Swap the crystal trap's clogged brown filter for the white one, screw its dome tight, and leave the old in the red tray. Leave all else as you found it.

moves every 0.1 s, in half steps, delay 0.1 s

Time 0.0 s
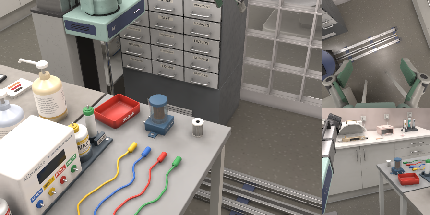C536 R555651610539589523568489427096e517609614

hold
R490500482502504500500
R473500451504508502500
R452500413506514504500
R435500383508520506500
R423500362510524506500
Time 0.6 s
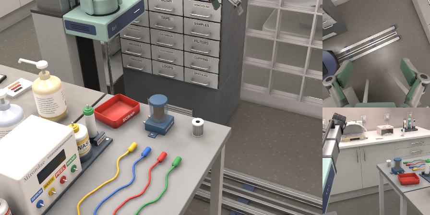C536 R550651600539589523563492423096e512609605

R415502350510524508500
R413502346506524512500
R411502346502524518500
R411502346497524524500
R411502346493524530500
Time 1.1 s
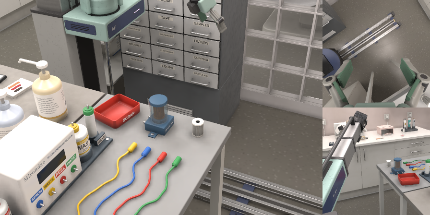C536 R533651571535591520550500414096e501607579

R411502344491522534500
R411502344487522536500
R411502344485522536500
R409502344485520534500
R409502344485520532500
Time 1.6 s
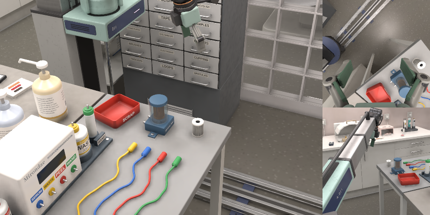C536 R516652540516598509536503407096e496604556

R411502344485520530500
R419502358487518526500
R431502378490514520500
R450502415492510512500
R471502451
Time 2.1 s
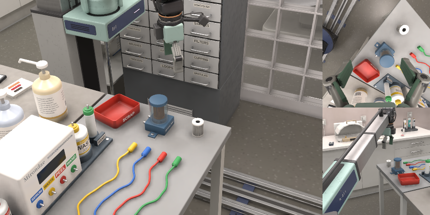C536 R501652514501600501525501403096e491602536

hold
R496500492
hold
hold
R498504498500504500500
R488528492500528500500
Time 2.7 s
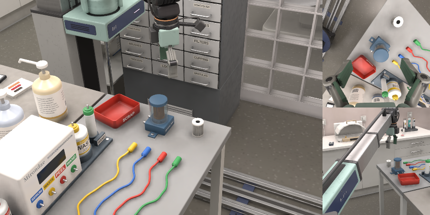C536 R499652511500600500524500403096e490603534

R474556481500556500500
R461590471500588500500
R455610465500610500500
R463616471500616500500
R474610481500608500500
